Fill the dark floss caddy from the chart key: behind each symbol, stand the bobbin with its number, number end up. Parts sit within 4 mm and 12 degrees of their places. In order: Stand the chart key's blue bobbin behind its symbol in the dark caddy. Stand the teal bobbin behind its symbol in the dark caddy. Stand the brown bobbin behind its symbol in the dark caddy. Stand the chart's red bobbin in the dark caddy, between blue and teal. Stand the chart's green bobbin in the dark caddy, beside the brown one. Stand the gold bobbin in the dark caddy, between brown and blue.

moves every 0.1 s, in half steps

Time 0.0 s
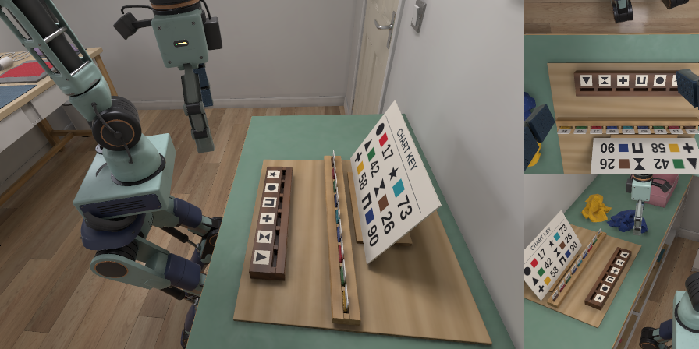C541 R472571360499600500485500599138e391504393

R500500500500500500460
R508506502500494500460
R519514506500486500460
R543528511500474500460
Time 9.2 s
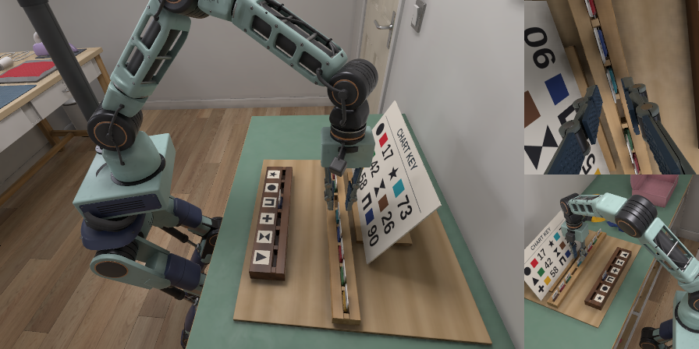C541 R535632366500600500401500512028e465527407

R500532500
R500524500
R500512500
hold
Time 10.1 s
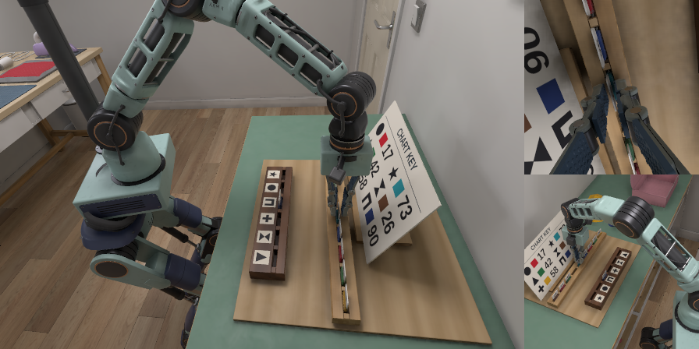C541 R535637366500600500401500512006e467528407

hold
hold
R500498500
R500486500
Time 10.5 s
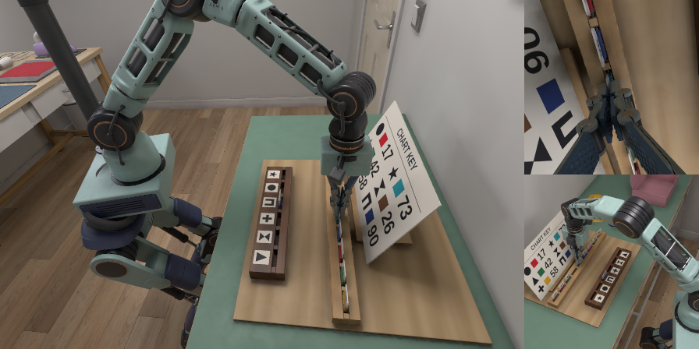C541 R535636366500600500401500512000e467528407

R500468500
R499442502
R496422505e474478509
R487422515
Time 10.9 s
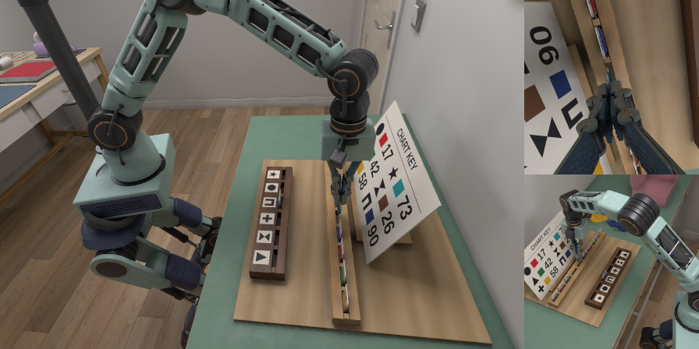C541 R535625367500600500401500512000e463524408

R476436530
R461460551
R447482569
R440494580
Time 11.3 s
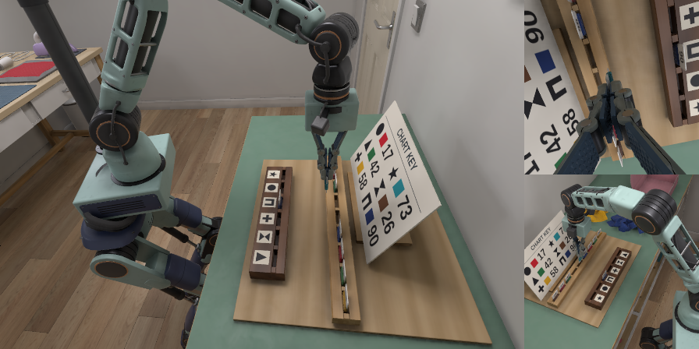C541 R526615377500600500401500512000e451516412

R437498583
R437500583
R439504582
R443510576
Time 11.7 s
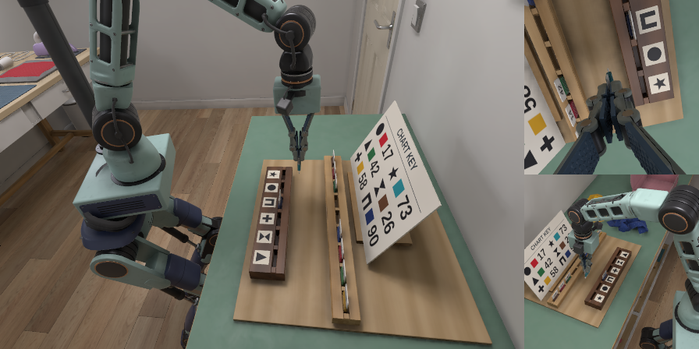C541 R512615395501600499401501512000e434508415

R450522566
R467540544502500501500e486496510
R482554524
R493548508
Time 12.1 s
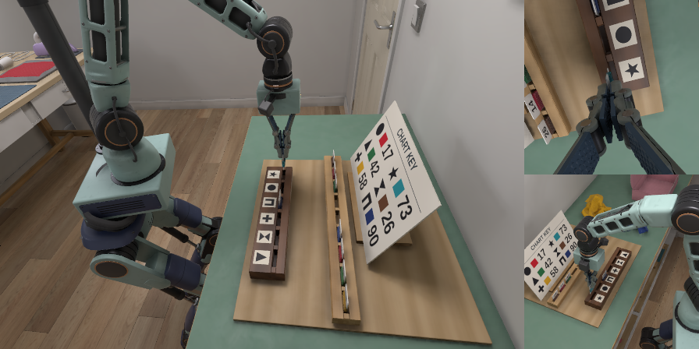C541 R504623405500600500401500512000e430507417

R498534499
R500516500
hold
hold
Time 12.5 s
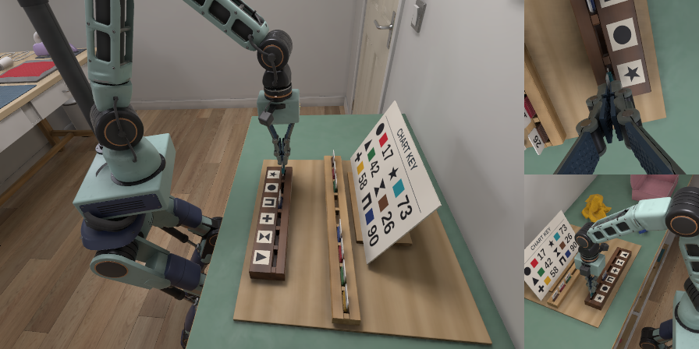C541 R504628406500600500401500512000e432508418

R498506499
R498516499
R501526498
R501530498
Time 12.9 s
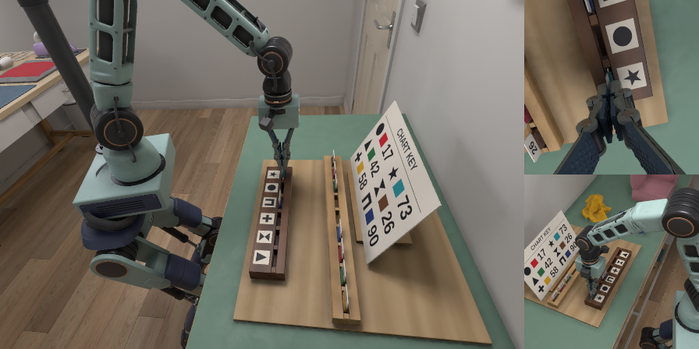C541 R504631405500600500401500512000e434508418

R500526500
R499518502
R500508500
hold
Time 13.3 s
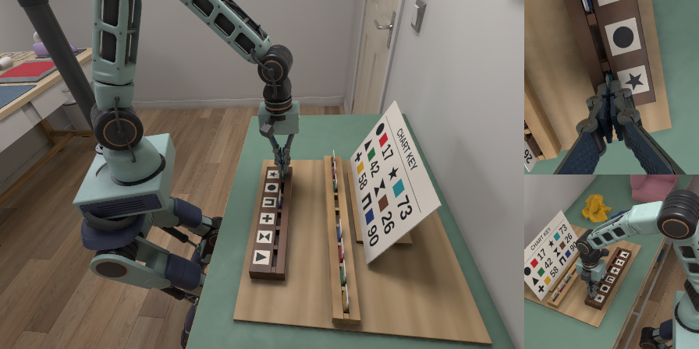C541 R504635405500600500401500512000e437510419

R500500500
hold
R500500500500500500522
hold
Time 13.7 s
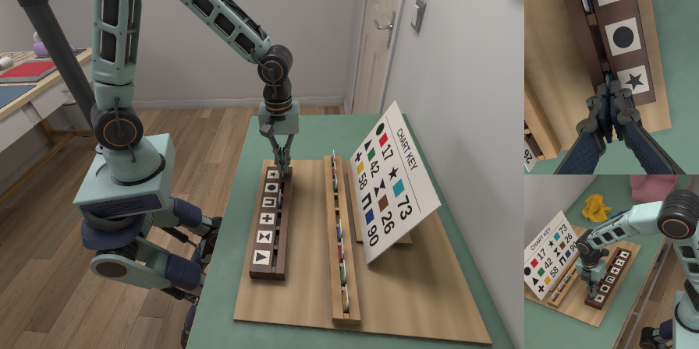C541 R504635405500600500401500512005e437510419

R500496500
R500490500
R500482500
R506468502
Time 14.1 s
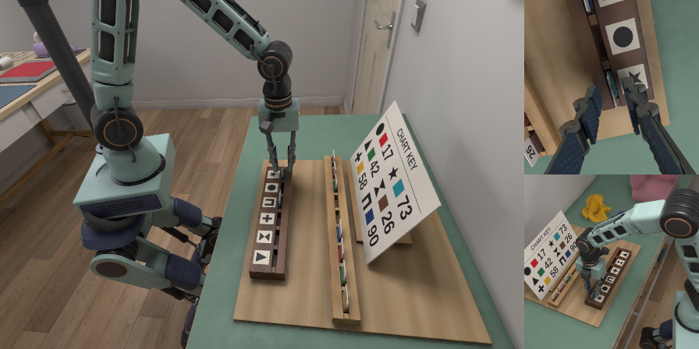C541 R504632405500600500401500512028e435509419

R513458504
R536464511
R561478521
R580490527e557530532
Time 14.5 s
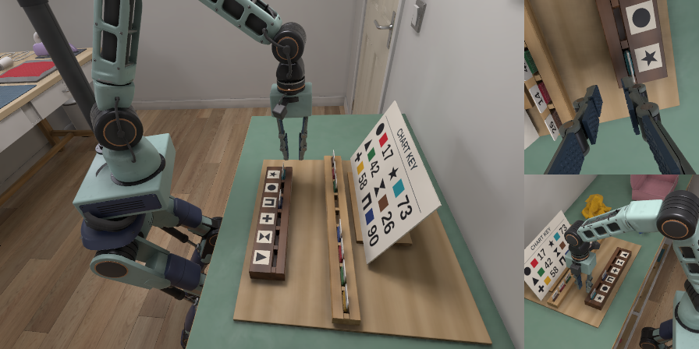C541 R514625409500600500401500512028e437510420

R590498528
R595500532
R595502532
R582510526
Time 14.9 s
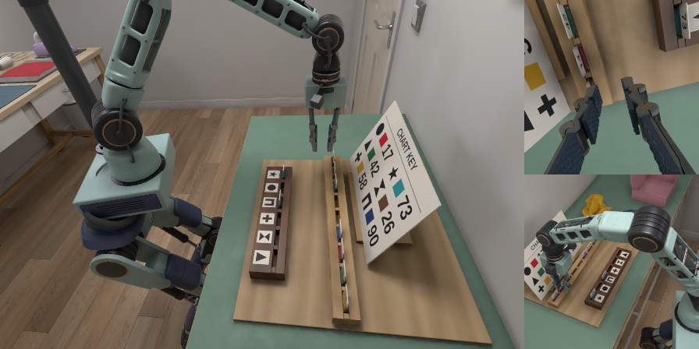C541 R534625416499600500401499512028e452519426

R565518520
R538522512
R515522507
R504512501
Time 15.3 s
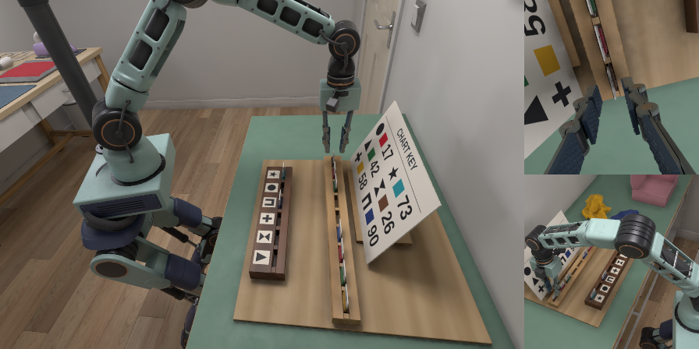C541 R541630418499600500401500512028e461526428

hold
hold
hold
hold
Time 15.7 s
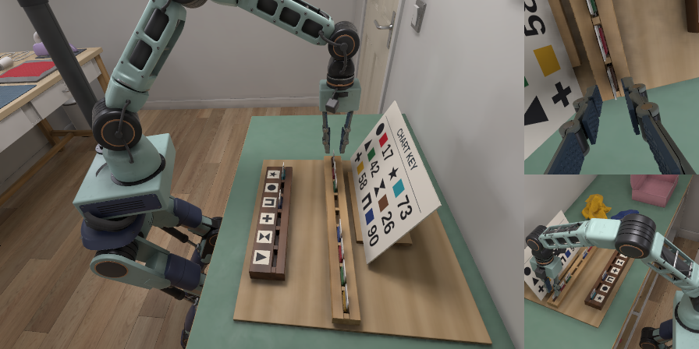C541 R541630418500600500401500512028e461526428

hold
hold
hold
hold
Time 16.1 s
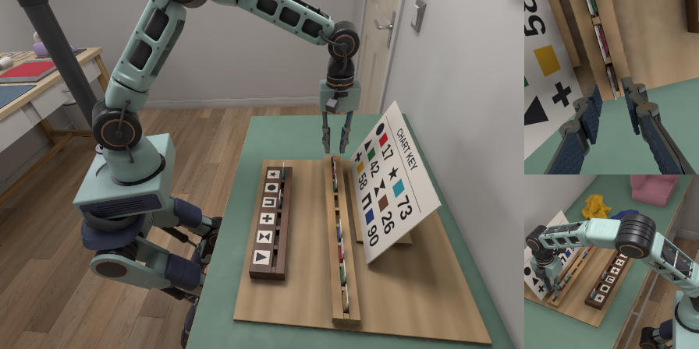C541 R541630418500600500401500512028e460526428

hold
hold
hold
hold
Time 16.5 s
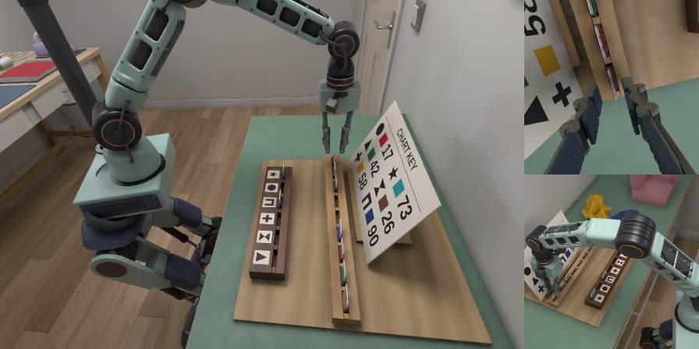C541 R541630418500600500401500512028e460526428

R498516499
R497530497
R499532497e510512509
R498524499
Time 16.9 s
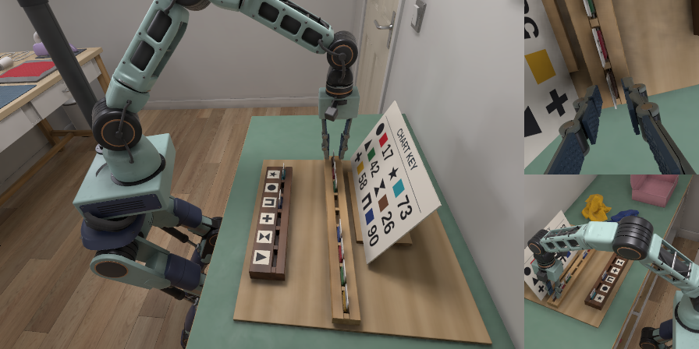C541 R541635418500600500401500512028e462528429

R499514502
R500504500
hold
hold
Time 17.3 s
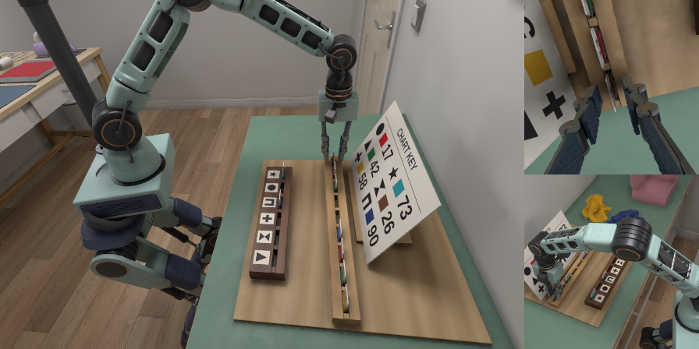C541 R541637418500600500401500512028e462528429

hold
R500500500500500500472
hold
hold
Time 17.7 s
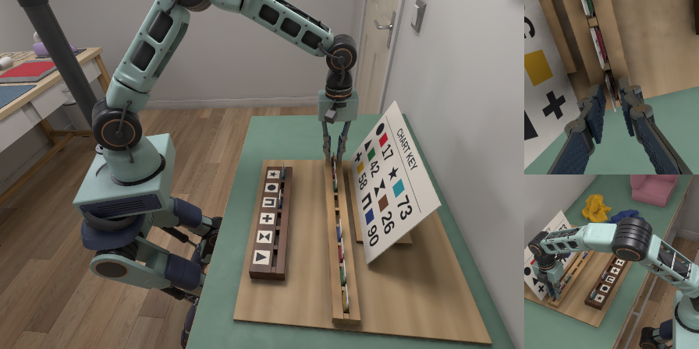C541 R541637418500600500401500512013e462528429

hold
hold
hold
hold
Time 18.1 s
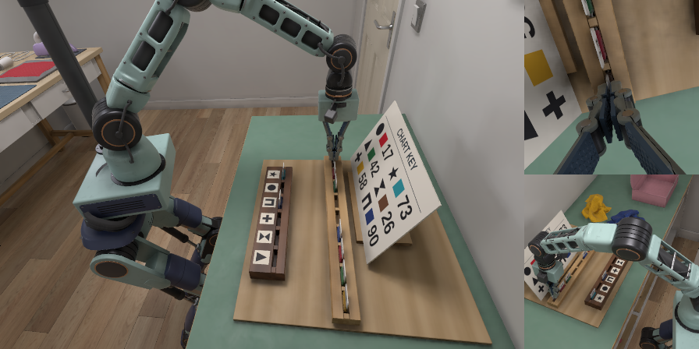C541 R541637418500600500401500512000e462528429

R500488500
R500474500
R498446499
R497420497
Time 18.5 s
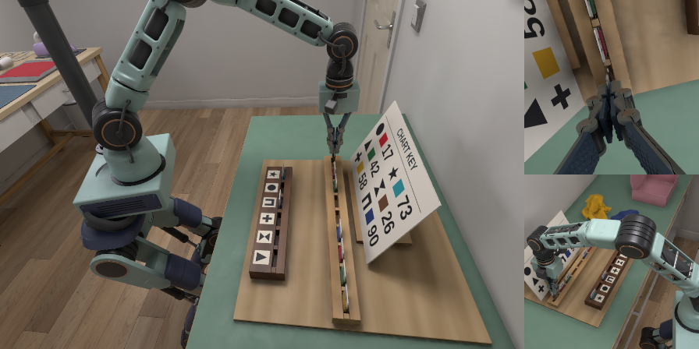C541 R540628418500600500401500512000e460526428

R488416486
R478432468
R463458444
R448482423
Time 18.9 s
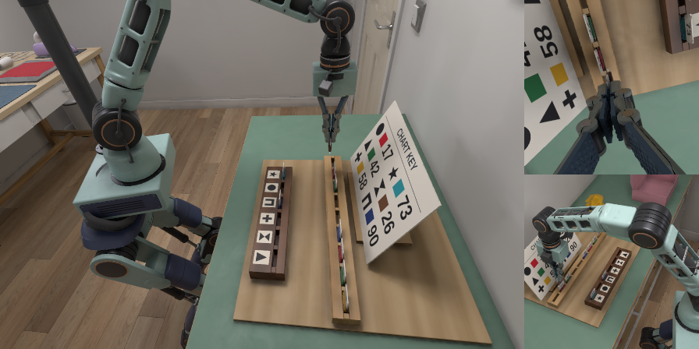C541 R534615409501600500401501512000e453519423

R441496413e465472472
R440500410
R438500410
R439500408
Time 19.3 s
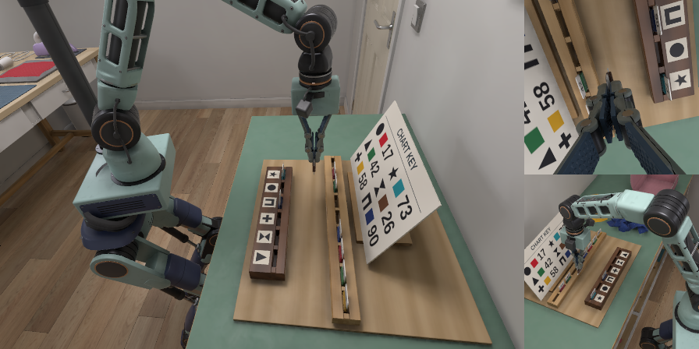C541 R521615388501600501401501512000e445513416

R440500410
R440500410
R440500410
R438500410
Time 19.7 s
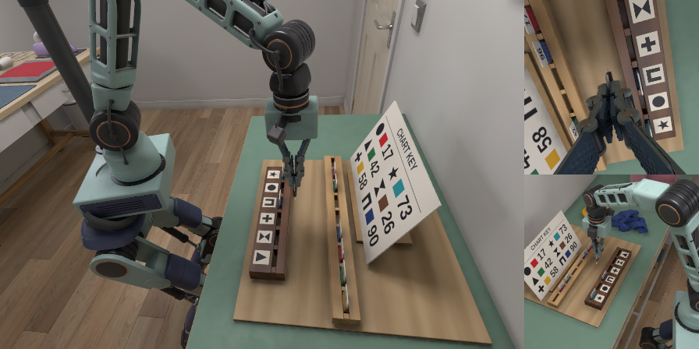C541 R508615368501600501401501512000e438509408

R441506415497500501500
R447514421
R460532439
R475552465e529512494
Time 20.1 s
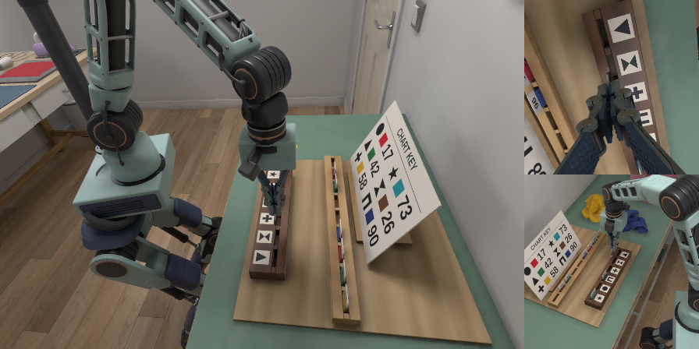C541 R499618354501600500401501512000e437509403

R490554484
R499540496
R500522500
hold
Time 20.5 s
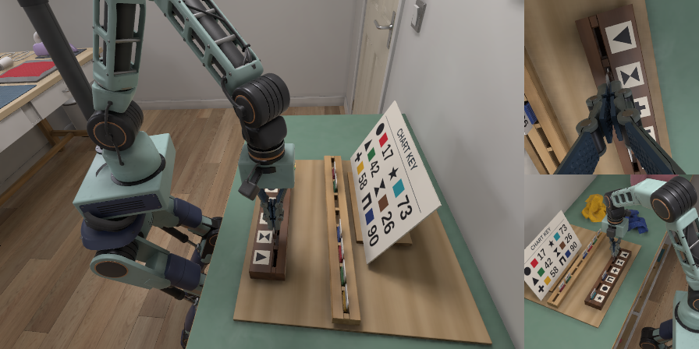C541 R497628352500600500401500512000e443511403

hold
hold
R502508501
R501516503
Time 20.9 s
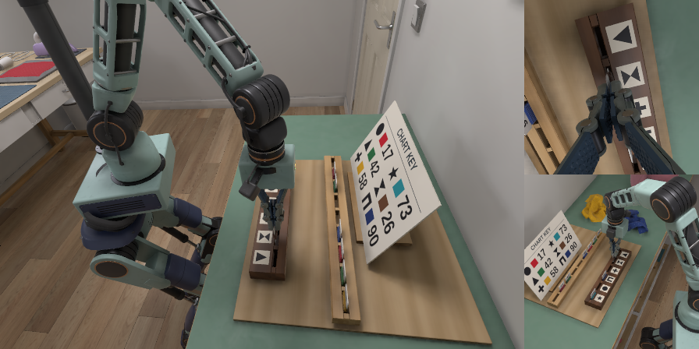C541 R497629352500600500401500512000e443511403

R501526503
R502530501
R501528498
R500518500
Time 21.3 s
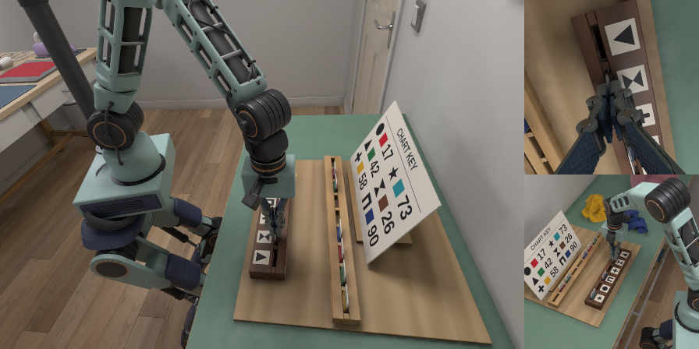C541 R498635352500600500401500512000e446513402

R500508500
hold
hold
hold
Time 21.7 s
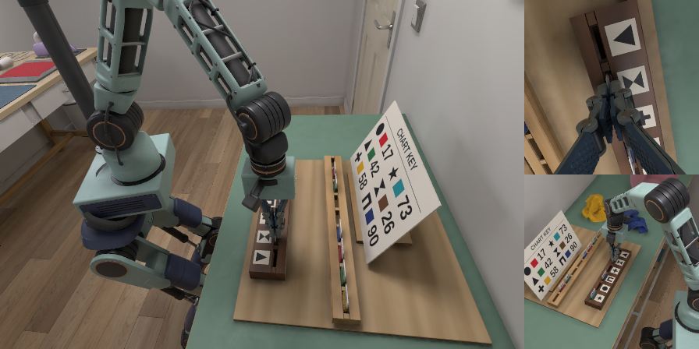C541 R498635352500600500401500512000e447513402

hold
hold
hold
hold
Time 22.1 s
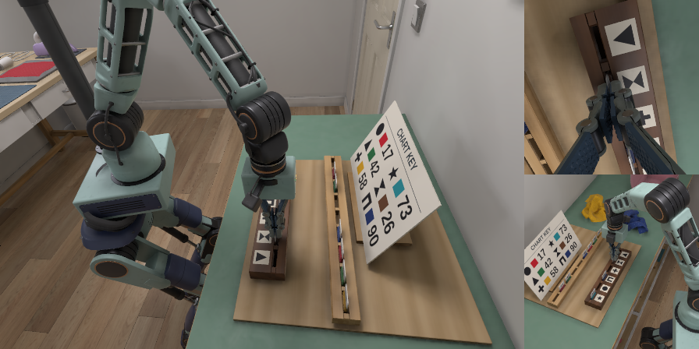C541 R498635352500600500401500512000e447513402

hold
R500500500500500500522
R500498500
R499488502
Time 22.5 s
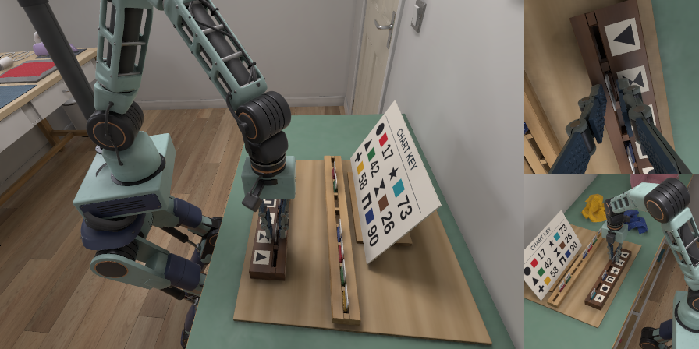C541 R498635352500600500401500512024e447513402

R502476501
R509464497
R522458490
R550466482
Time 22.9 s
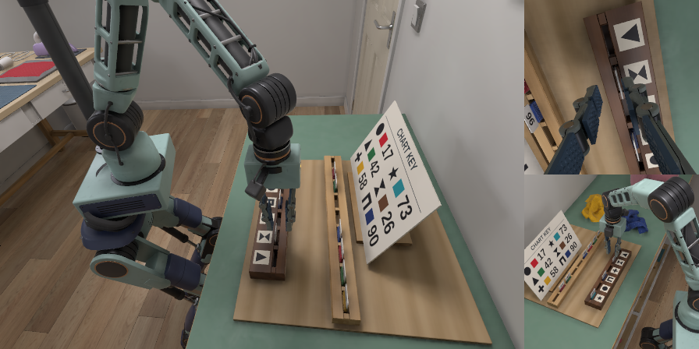C541 R501627351501600500401501512028e444512402

R578482472
R597494465e578550484
R600500462
R592508466
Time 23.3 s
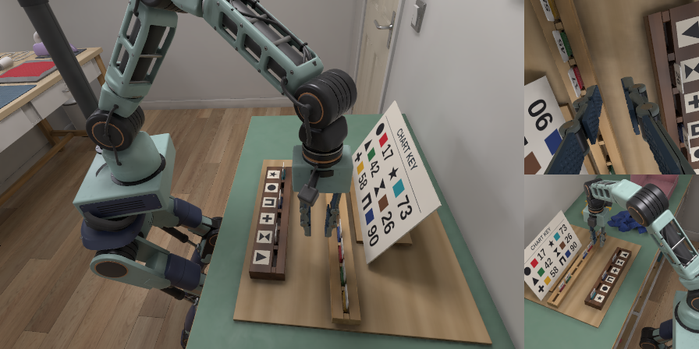C541 R522626344499600500401499512028e459522399

R578516470
R552522482
R521522492
R505514497
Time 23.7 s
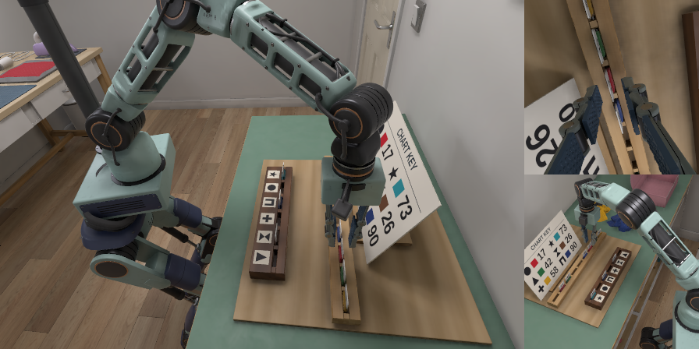C541 R531630340500600500401500512028e468531394

hold
hold
hold
hold
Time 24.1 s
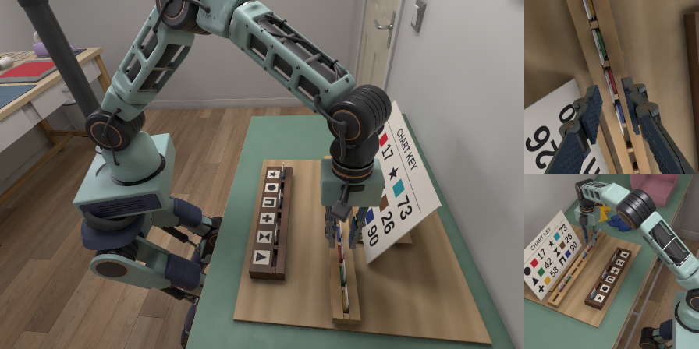C541 R531630340500600500401500512028e468531394

R504514501
R505530504
R503532503
R500524500
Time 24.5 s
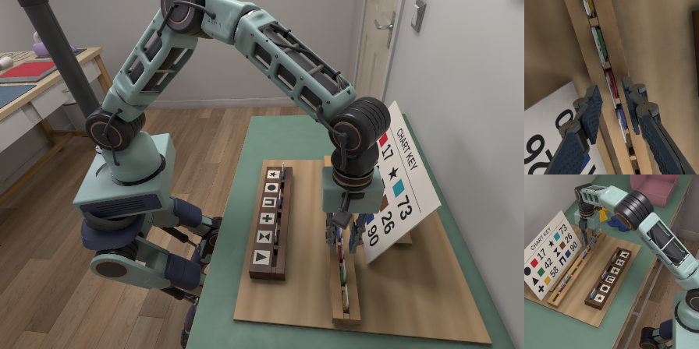C541 R532635341500600500401500512028e470532394

R500512500
hold
hold
R500500500
R500500500500500500472
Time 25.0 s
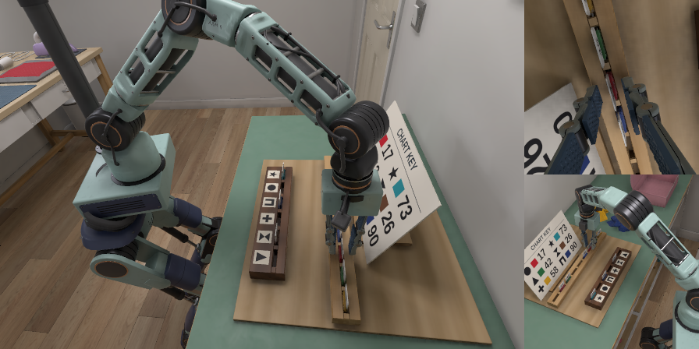C541 R532637341500600500401500512028e470533394

hold
hold
hold
hold
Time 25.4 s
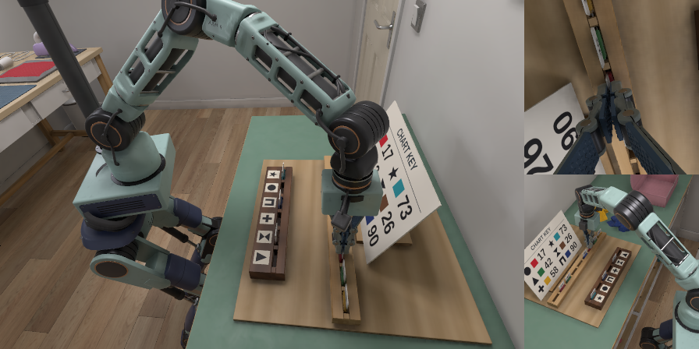C541 R532637341500600500401500512001e470533394

hold
R500498500
R500488500
R500470500
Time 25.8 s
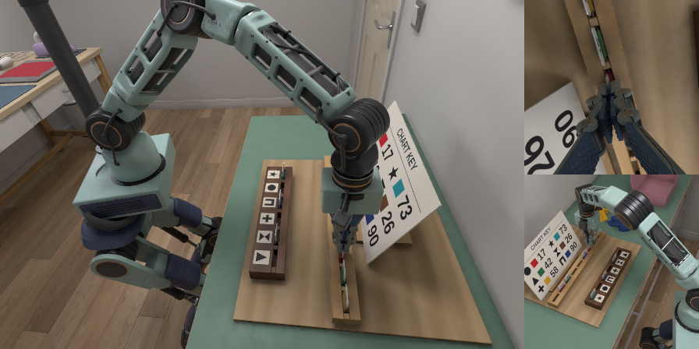C541 R532635341500600500401500512000e470532394

R500444500e489486509
R499422504
R491422516
R482434532
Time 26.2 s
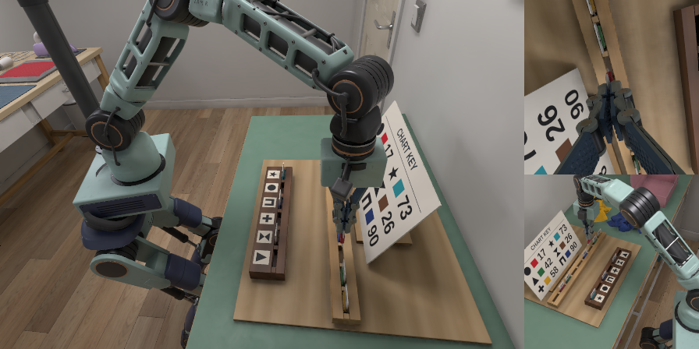C541 R531619343501600500401501512000e465527396

R468460555
R458480573
R455492584
R452498588
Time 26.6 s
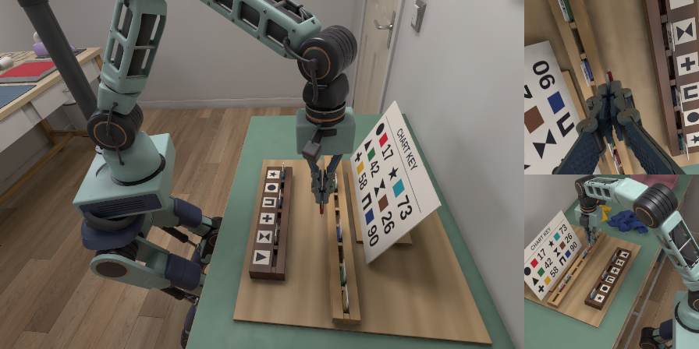C541 R522615359501600499401501512000e453517405

R451502590e439466540
R451500590e437468533
R451500591e434470524
R451502590
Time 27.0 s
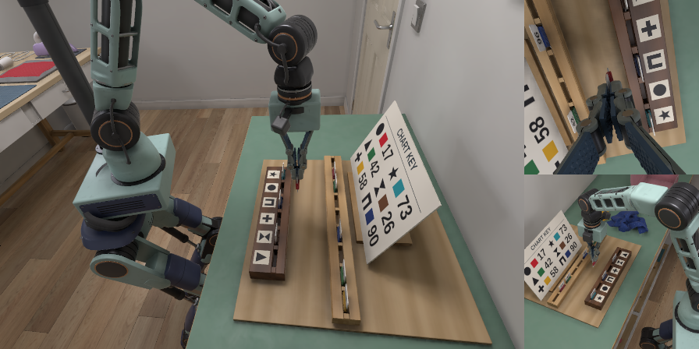C541 R510615379501600499401501512000e438509412

R456512583
R462522570
R476540545
R488554524
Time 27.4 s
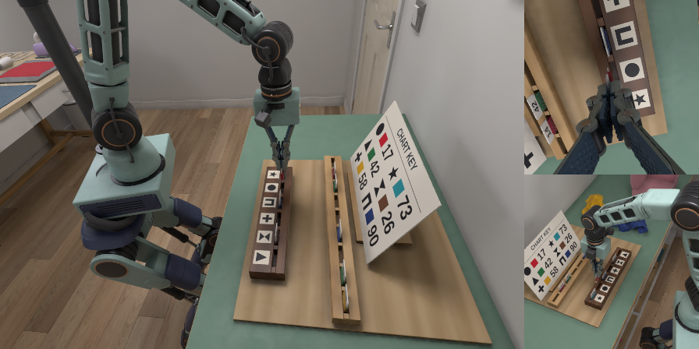C541 R503622392500600499401500512000e430506413

R497548510502500501500
R499532502
R501514498
hold
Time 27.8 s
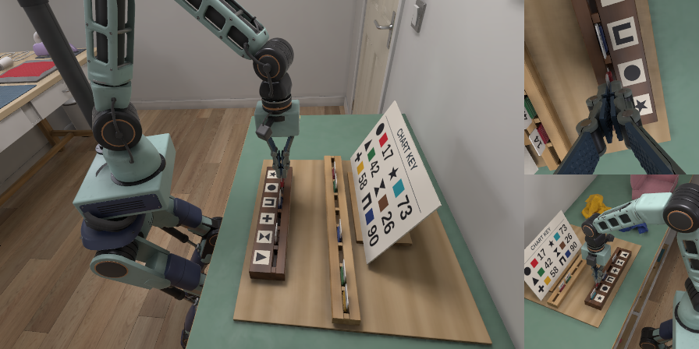C541 R503628392500600500401500512000e434508414

R500500500
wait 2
R498506499
R496516499
R496526499
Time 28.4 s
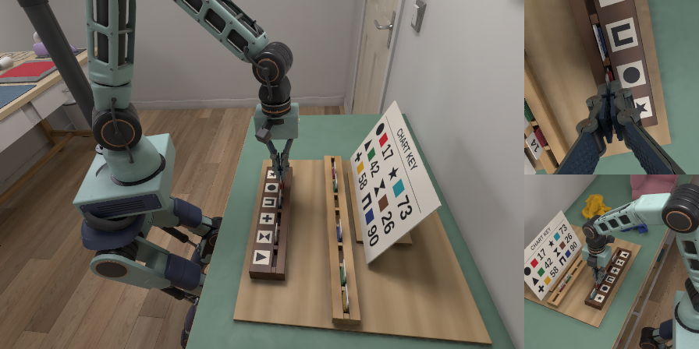C541 R502630392500600500401500512000e434508414

R498530499
R500526500
R500518500
R500508500
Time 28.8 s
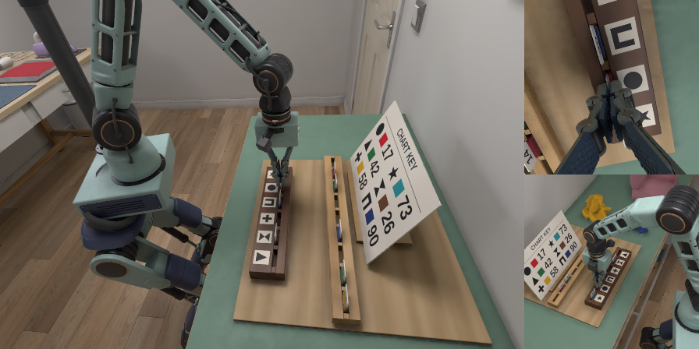C541 R502635392500600500401500512000e438509415

hold
hold
hold
hold
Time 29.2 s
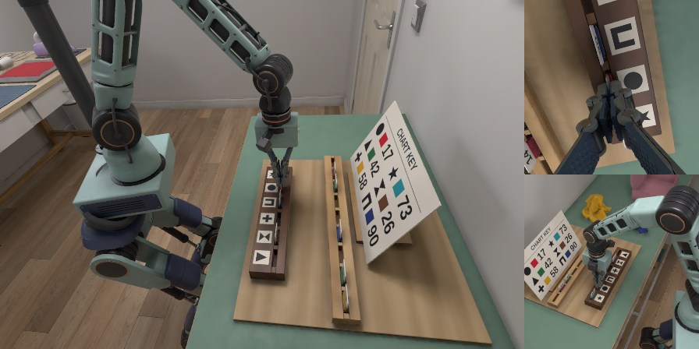C541 R502635392500600500401500512000e438509415

hold
hold
R500500500500500500522
R500498500
